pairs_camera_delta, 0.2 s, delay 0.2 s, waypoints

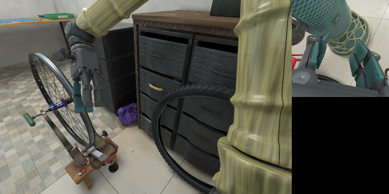R -161 19 386, 20 95 -23, -69 30 66, 52. Base. Head -35 35. Camera 1039, 0 -82 -57

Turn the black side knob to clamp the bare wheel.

position x=+1 y=-1 z=+0 | base forward=+31 left=+2 turn_left=+8.4 | head pan=+0.6 tilt=+0.0
